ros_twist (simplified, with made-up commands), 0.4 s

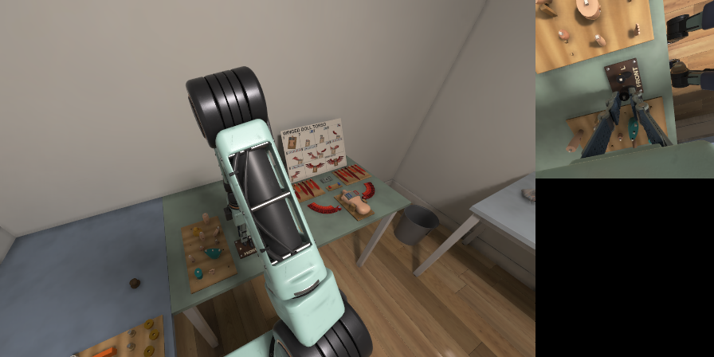R 457 1 87, -1 1 -100, -100 -1 1, 20. Base. Camera -3 100 765, 70 -32 -64, -41 -91 0

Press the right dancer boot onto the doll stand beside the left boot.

twist: {linear: {x: 0.001, y: -0.001, z: -0.068}, angular: {x: 0.00, y: 0.00, z: 0.00}}
gripper: {position: 0.000}
cmd_vel: {linear: {x: 0.000, y: 0.000}, angular: {z: 0.000}}
